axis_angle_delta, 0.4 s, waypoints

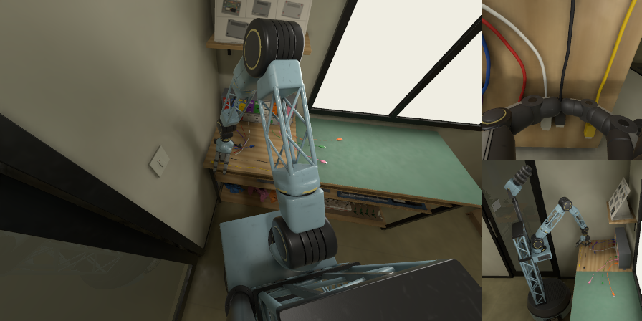R 642 168 784, 2 14 -99, -93 36 3, 0, tips 0 -13 158, 30 118 162, 0 8 161, -30 118 163. Base. Camera 11 188 1627, 56 -12 -82, -21 -98 0

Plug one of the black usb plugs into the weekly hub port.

position: 0.0 0.0 2.7; rotation: 0.51 0.79 -0.33 0.1; thumb: 0.0 0.6 -0.4; index: 0.0 -0.3 0.2; middle: 0.0 -0.9 -0.6; ring: 0.0 0.1 -0.1
base: 0.0 0.0 0.0
